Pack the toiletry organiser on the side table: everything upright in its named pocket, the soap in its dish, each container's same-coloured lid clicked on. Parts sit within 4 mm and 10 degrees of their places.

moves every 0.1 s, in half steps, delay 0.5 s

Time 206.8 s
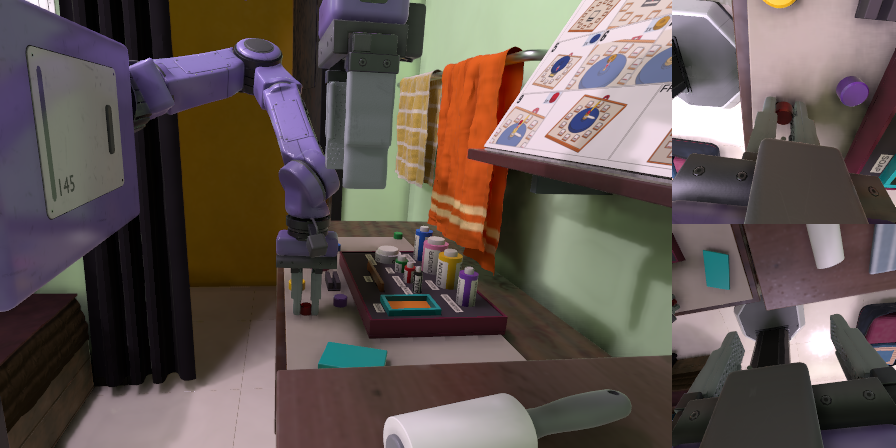C515 R504513334500600500514500401094e464454261 L492580412500600500600500502018e461479475

L558434528
L584434542
L603440550
L612448554
L615454556
L617460556
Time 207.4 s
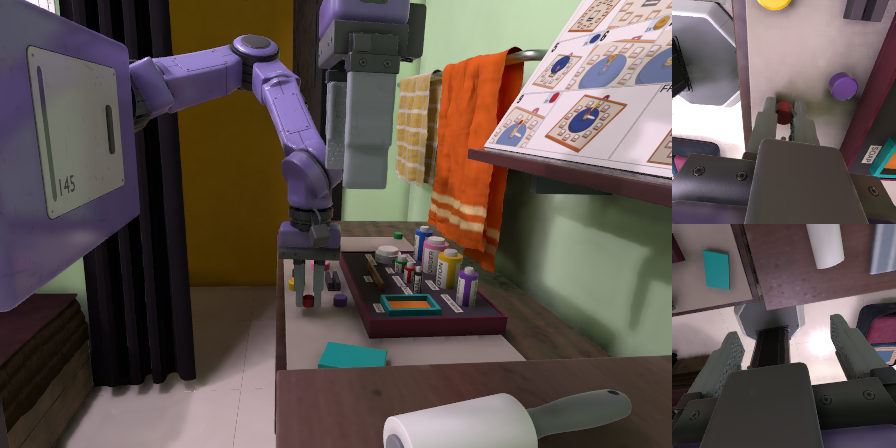C515 R504513334500600500514500401094e464454261 L493577413500600500600500502018e459477476

L615468557
L607480554
L593496546
L567514532
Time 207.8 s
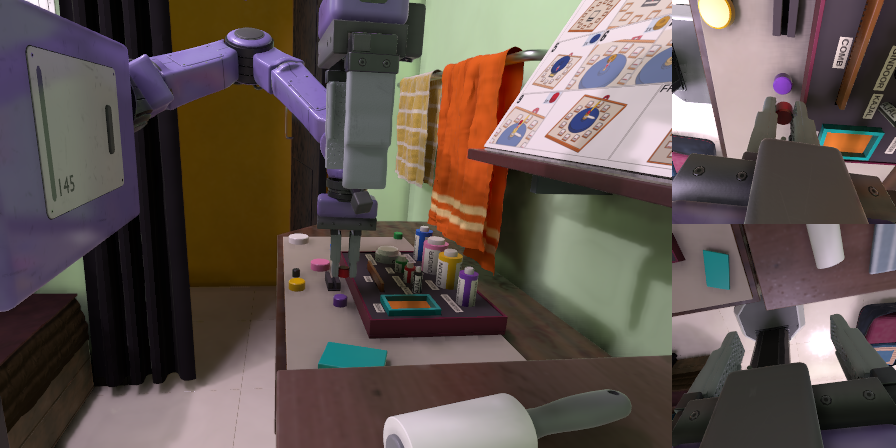C515 R504513334500600500514500401094e464454261 L509565421500600500600500502018e457474476

L539526520
L516524509
L505514504
hold
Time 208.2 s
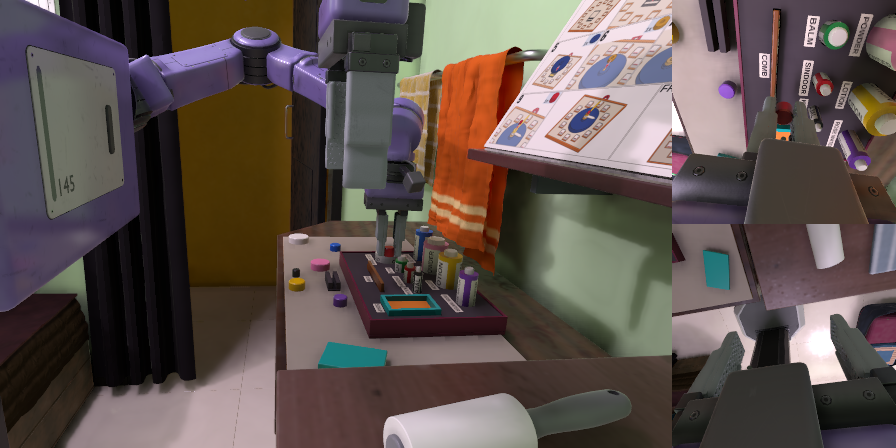C515 R504512334500600500514500401094e464454261 L529559431499600500600501502018e462475472

hold
hold
L499504497
L499508497
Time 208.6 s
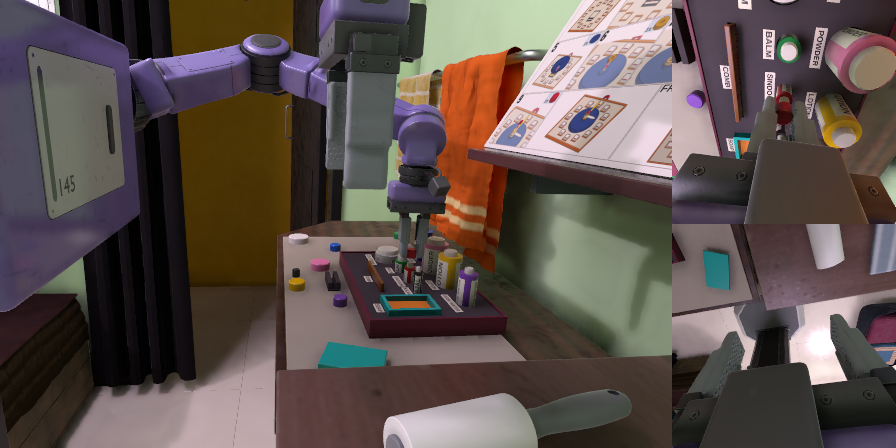C515 R504513334500600500514500401094e464454261 L538562435500600500600500502018e466478468

L499514497
L501520498
L500526500
L499532502
L499532502
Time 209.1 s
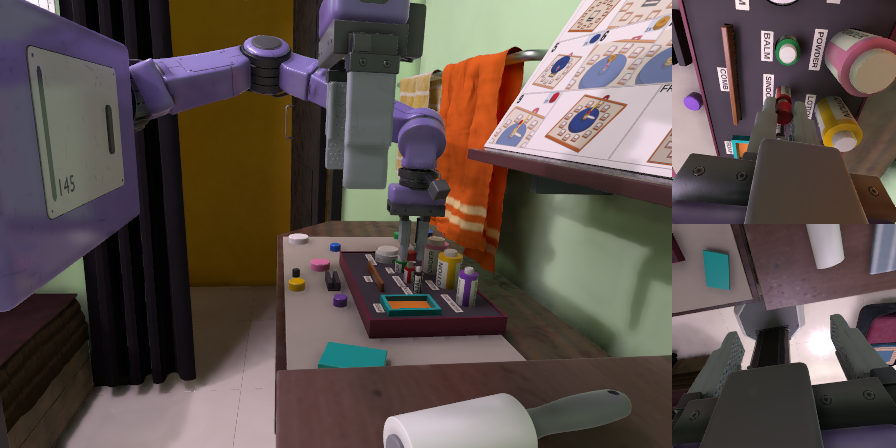C515 R504513334500600500514500401094e464454261 L538563435500600500600500502018e466479468

L498540504
L500542504
L499540506
L500526504
